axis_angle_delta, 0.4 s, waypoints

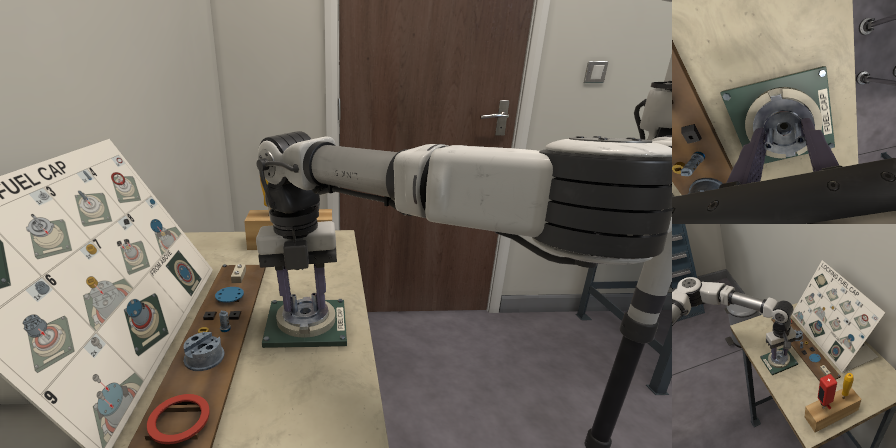R 767 28 44, -6 0 -100, -99 -9 6, 41. Camera 681 565 385, 6 -93 -37, -100 -6 -1

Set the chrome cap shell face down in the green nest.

position: -0.2 -0.1 -0.3; rotation: 0.05 -1.00 0.00 3.1; gripper: 3.3
